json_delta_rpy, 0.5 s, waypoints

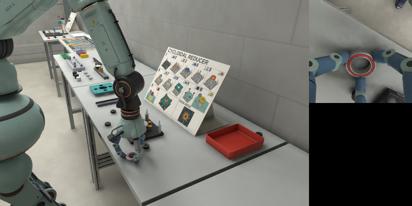R 252 -424 815, -1 -1 -100, 27 96 -1, 42, tips 0 -28 146, 25 14 146, -26 15 146. Base. Camera -131 -946 1305, 62 67 -42, 73 -68 0

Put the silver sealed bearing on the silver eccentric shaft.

{"arm": {"position": {"x": 16.1, "y": 12.8, "z": 48.8}, "rotation": {"roll": 0.0, "pitch": 0.0, "yaw": -1.7}, "grip": 0.18, "thumb": {"thumb_x": 0.0, "thumb_y": 14.6, "thumb_z": -6.2}, "index": {"index_x": -21.1, "index_y": -11.3, "index_z": -10.3}, "middle": {"middle_x": 21.0, "middle_y": -10.9, "middle_z": -9.4}}, "base": {"forward": 0.1, "left": -0.2, "turn_left": 0.0}}
